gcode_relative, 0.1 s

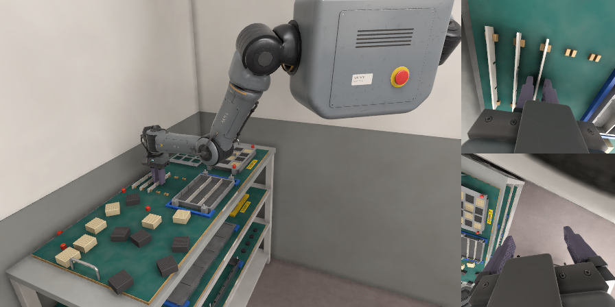R 560 -173 399, 0 0 -100, 0 -100 0, 94. L 437 568 28, 0 0 -100, -56 -83 0, 20. Base. Camera -725 455 656, 90 -15 -41, -18 -98 -3

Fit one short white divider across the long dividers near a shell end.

T2 G91 G1 X0.0 Y0.0 Z0.0 A0.0 B0.0 C0.0 S0.4
